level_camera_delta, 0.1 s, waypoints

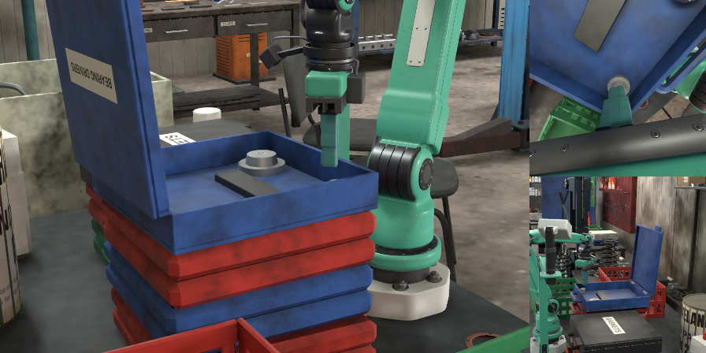R 81 309 1066, 0 100 0, 22 0 98, 0. Camera 601, -1 30 95, 100 2 0

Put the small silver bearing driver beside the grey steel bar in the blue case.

R498504499500492500540
